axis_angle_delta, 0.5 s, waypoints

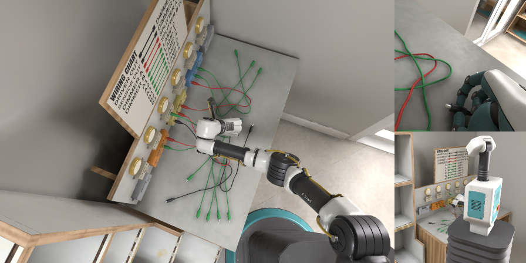R 256 -631 780, 0 -32 -95, -100 1 0, 0, tips 17 35 106, 22 55 108, 7 44 64, -9 41 57, -21 41 52. Base. Camera 339 -236 1985, 5 -29 -96, -100 1 -6

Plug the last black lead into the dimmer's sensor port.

position: 2.2 -1.1 5.2; rotation: -0.03 -0.29 0.96 12.2; gripper: 0.0; thumb: 0.0 0.5 -0.2; index: -0.3 -0.5 -0.3; middle: 0.0 0.1 -0.1; ring: -0.1 0.2 -0.2; little: 0.0 0.1 -0.1
base: 0.0 0.0 0.0
